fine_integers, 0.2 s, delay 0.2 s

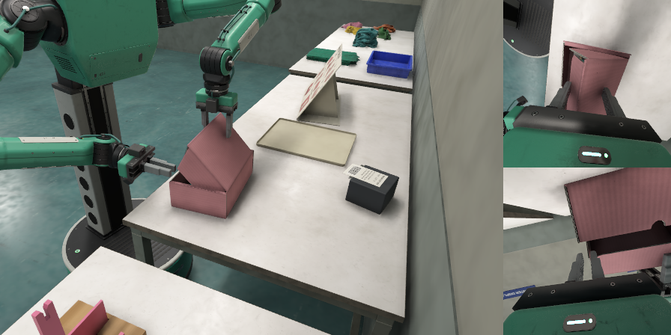R 518 -176 918, 95 30 -7, -30 95 2, 14. L 531 13 968, 0 1 -100, 95 31 1, 61. Base. Camera 1131 -714 1422, -46 72 -52, 82 57 5
51808,-17605,91808,-2298,16315,2493,1444,53075,1262,96804,-18414,-25437,-132,6075,0,0,0

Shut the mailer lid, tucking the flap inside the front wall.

53554,-24398,93567,-2292,16279,2495,1444,52182,969,94842,-18952,-26160,-2317,7004,0,-19,2
